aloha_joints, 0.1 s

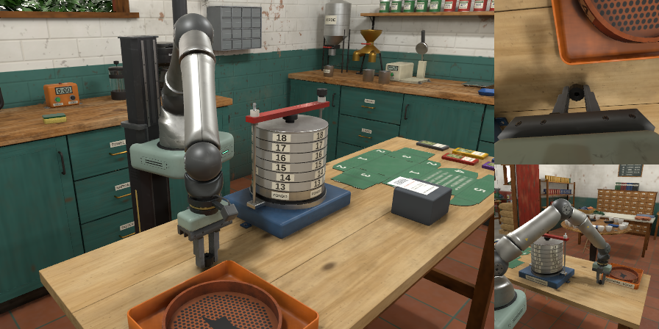R joints 39 52 -7 85 8 45 -36, 472 -414 22, 0 0 -100, -23 -97 0, 26. Torso joints 519. Base. Camera 961 -1010 512, -51 79 -34, 84 54 0
[0.678, 0.899, -0.130, 1.475, 0.143, 0.777, -0.630, 0.24, 0.519, 0.000, 0.000, 0.000]

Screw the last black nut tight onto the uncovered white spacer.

[0.675, 0.848, -0.135, 1.477, 0.136, 0.827, -0.625, 0.00, 0.519, 0.000, 0.000, 0.000]
